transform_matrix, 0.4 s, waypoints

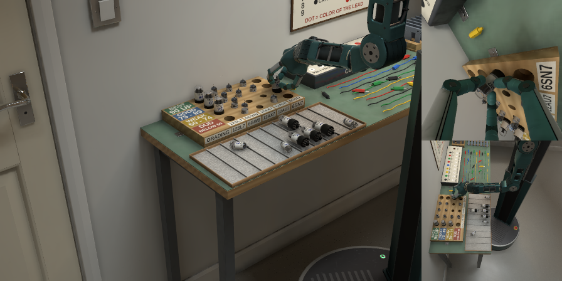R 267 -378 72, 38 -47 -80, 39 86 -32, 22, tips 0 -22 152, 12 7 149, -20 11 152. Base. Camera 588 1357 859, -4 -87 -49, -100 8 -4
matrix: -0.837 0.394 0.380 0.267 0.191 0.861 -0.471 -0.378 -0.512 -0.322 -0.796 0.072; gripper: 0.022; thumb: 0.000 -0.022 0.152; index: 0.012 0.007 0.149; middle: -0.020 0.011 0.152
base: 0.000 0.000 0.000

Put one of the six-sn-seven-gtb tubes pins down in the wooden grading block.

matrix: -0.838 0.393 0.379 0.260 0.191 0.861 -0.471 -0.369 -0.512 -0.322 -0.796 0.066; gripper: 0.007; thumb: 0.000 -0.017 0.150; index: 0.015 0.008 0.150; middle: -0.014 0.007 0.150
